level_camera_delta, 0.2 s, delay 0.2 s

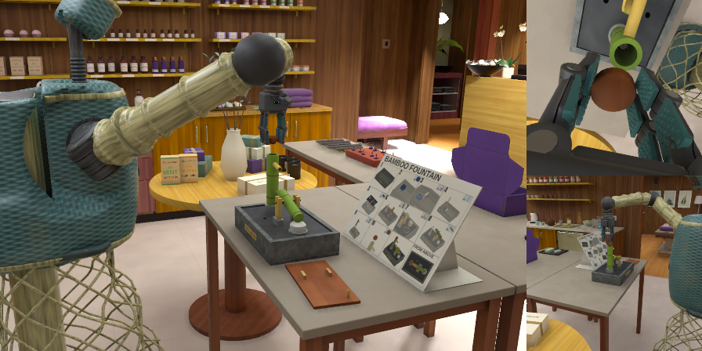R 31 295 1597, -1 100 1, -94 -1 -35, 41. Base. Camera 606, 0 26 97, 100 0 0

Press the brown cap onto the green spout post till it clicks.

R501510474499501500482 B500500500
